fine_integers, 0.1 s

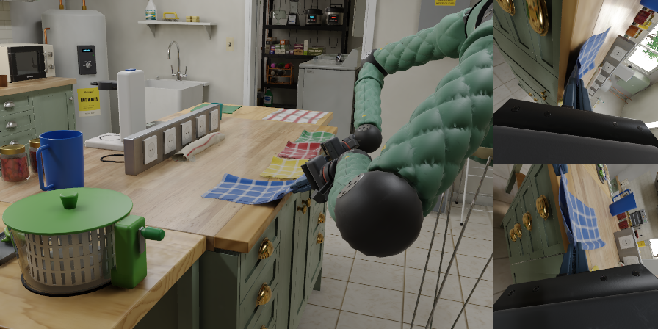R 534 -67 969, 72 52 -45, 53 0 85, 3. L 537 96 971, 77 -42 -48, 53 0 85, 3. Base. Camera 265 1320 1400, 31 -91 -28, -94 -33 2
53407,-6696,96946,14378,19636,14255,261,53671,9581,97097,16656,13003,4899,269,0,0,0

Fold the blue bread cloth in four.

53011,-6672,98921,15601,20365,13664,0,53180,9612,99076,17180,13894,3918,0,-4,-15,-2
